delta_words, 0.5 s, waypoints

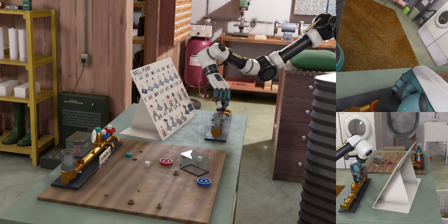R 258 494 1852, 0 100 1, 57 0 -82, 25, tips 20 20 124, 14 75 125, 6 45 63, -10 42 57, -22 42 51. Base. Camera 1482, 1 28 96, 100 -4 0

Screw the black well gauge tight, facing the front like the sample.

R right 2 ccw 2 close 15t495530490i505468489m500500500r500500500l500500500 B500500500
